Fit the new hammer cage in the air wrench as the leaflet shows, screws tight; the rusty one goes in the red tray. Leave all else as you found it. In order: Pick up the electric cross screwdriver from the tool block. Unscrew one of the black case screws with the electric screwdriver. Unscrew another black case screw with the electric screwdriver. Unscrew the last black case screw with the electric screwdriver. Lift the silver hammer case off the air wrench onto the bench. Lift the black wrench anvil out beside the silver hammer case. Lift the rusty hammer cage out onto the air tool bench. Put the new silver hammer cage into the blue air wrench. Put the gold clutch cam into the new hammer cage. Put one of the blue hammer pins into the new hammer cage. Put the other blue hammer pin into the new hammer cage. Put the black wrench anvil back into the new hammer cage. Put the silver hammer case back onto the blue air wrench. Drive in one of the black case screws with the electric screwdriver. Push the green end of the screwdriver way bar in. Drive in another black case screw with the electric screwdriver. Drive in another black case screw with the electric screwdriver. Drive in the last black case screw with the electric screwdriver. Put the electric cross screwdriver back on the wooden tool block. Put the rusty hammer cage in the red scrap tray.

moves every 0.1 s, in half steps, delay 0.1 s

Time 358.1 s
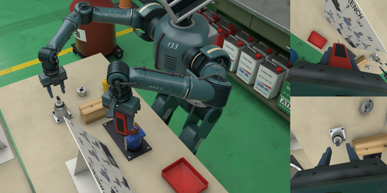C544 R398754527500600500585500552050e428691595 L480703430501600502412500548042e552670433

R585494455
R592500451e506486469
R594502450e508484462
R594502450e510486455
R594502450
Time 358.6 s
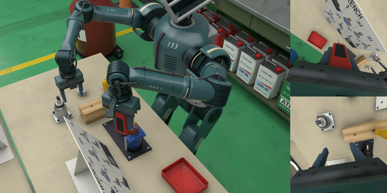C544 R420751515500600500585500552068e429686588 L480702430501600502412500548042e552670433

R593502448
R593502448
R594502450
R594502450
R594504450
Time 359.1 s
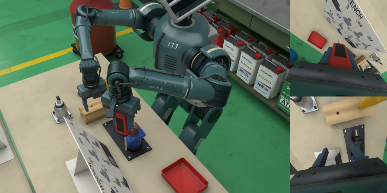C544 R446752501500600501585500552068e434684573 L480703430501600502412500548042e552670433

R594502450498500499500
R594502450e541492434
R594502450e547494432
R590502451
R576502460
